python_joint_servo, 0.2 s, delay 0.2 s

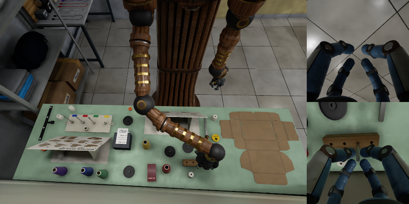R joints 2 61 -84 67 61 -84 19, 684 138 890, 0 0 -100, 71 71 0, 20, tips 0 -20 179, 20 0 179, 0 20 179, -20 0 179. L joints 91 -1 49 51 1 -50 -51, -178 442 425, 0 0 -100, 0 -100 0, 30, tips 0 24 178, 25 0 179, 0 -25 179, -25 0 179. Torso joints 474. Base. Camera 845 -108 1975, -46 -7 -89, -6 100 -5
right.servo_j([0.043, 1.058, -1.459, 1.171, 1.057, -1.469, 0.338])
right.gripper.move(0.020)
right.move_thumb(0.000, -0.020, 0.179)
right.move_index(0.020, 0.000, 0.179)
right.move_middle(0.000, 0.020, 0.179)
right.move_ring(-0.020, 0.000, 0.179)
left.servo_j([1.595, -0.013, 0.864, 0.882, 0.012, -0.875, -0.896])
left.gripper.move(0.030)
left.move_thumb(0.000, 0.024, 0.178)
left.move_index(0.025, 0.000, 0.179)
left.move_middle(0.000, -0.025, 0.179)
left.move_ring(-0.025, 0.000, 0.179)
torso.move(0.474)
base.move(0.000, 0.000, 0.000)

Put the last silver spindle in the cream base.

right.servo_j([0.042, 1.051, -1.460, 1.163, 1.048, -1.458, 0.335])
right.gripper.move(0.018)
right.move_thumb(0.000, -0.017, 0.179)
right.move_index(0.017, 0.000, 0.179)
right.move_middle(0.000, 0.017, 0.179)
right.move_ring(-0.018, 0.000, 0.179)
left.move_thumb(0.000, 0.025, 0.178)
